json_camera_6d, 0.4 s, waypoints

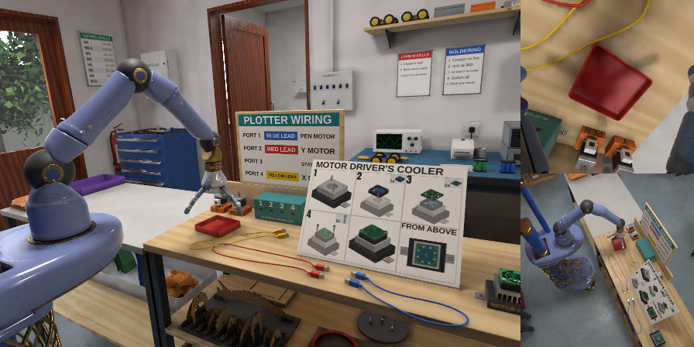R -157 132 1212, 7 97 23, -79 -9 60, 142, tips 0 -109 127, 96 55 128, -96 55 128. Base. Camera 485, -6 -97 -24
{"arm": {"position": [-0.157, 0.132, 1.212], "rotation": [-0.605, 0.225, -0.764, -0.793, -0.092, 0.602], "gripper": 0.142, "thumb": [0.000, -0.109, 0.127], "index": [0.096, 0.055, 0.128], "middle": [-0.096, 0.055, 0.128]}, "base": [0.000, 0.000, 0.000]}

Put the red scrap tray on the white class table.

{"arm": {"position": [-0.156, 0.193, 1.227], "rotation": [-0.612, 0.225, -0.758, -0.788, -0.093, 0.608], "gripper": 0.142, "thumb": [0.000, -0.110, 0.126], "index": [0.096, 0.056, 0.128], "middle": [-0.096, 0.056, 0.128]}, "base": [0.000, 0.000, 0.000]}
